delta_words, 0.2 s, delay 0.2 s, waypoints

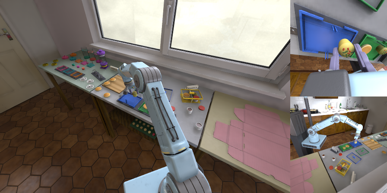R -98 583 687, 17 99 0, 99 -17 2, 36. Base. Head -18 42. Camera 1461, 0 67 74, 100 0 0

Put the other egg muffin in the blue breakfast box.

R right 2 down 32 tipaway 1 tipleft 1 close 1 B501500500
